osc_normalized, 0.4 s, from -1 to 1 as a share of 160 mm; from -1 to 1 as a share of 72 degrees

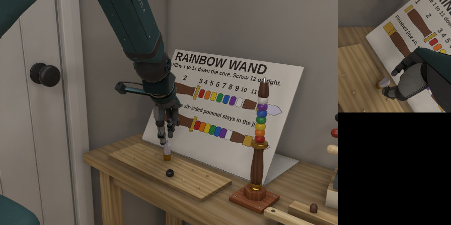R 710 -25 82, 0 0 -100, 100 -6 0, 19, tips 15 23 125, 15 70 126, 6 43 74. Camera -128 -325 434, 90 32 -31, 33 -94 0

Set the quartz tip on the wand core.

[0.024, -0.001, -0.161, 0.000, 0.000, 0.000, 0.61, 0.000, 0.000, 0.000, 0.000, 0.000, 0.000, 0.000, 0.000, 0.000]
